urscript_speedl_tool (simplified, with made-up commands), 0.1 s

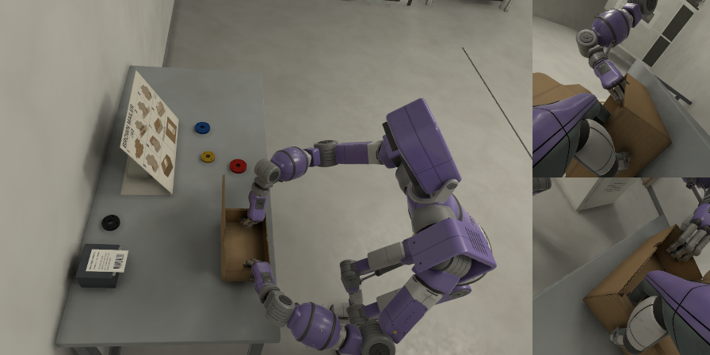R 64 1242 827, -41 89 20, 15 29 -95, 3, tips 16 36 124, 21 56 126, 3 53 125, -12 50 121. L 87 1229 594, -39 86 34, 8 40 -91, 7, tips 14 -38 122, 20 -58 124, 4 -62 124, -13 -64 122. Base. Camera 2054, 8 77 63, 99 -11 0

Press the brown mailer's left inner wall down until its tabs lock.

right: speedl(in_tool([0.000, 0.000, 0.000, 0.00, 0.00, 0.00]), a=5)
right: rq_move(255)
right: set_thumb([0.000, 0.000, 0.000])
right: set_index([0.000, 0.000, 0.000])
right: set_middle([0.000, 0.000, 0.000])
right: set_ring([0.000, 0.000, 0.000])
left: speedl(in_tool([0.010, 0.016, 0.033, -0.78, 0.00, 0.32]), a=5)
left: rq_move(255)
left: set_thumb([0.003, -0.012, -0.006])
left: set_index([0.004, 0.019, -0.007])
left: set_middle([0.000, 0.000, 0.000])
left: set_ring([0.000, 0.000, 0.000])
set_base([0.000, 0.000, 0.00])
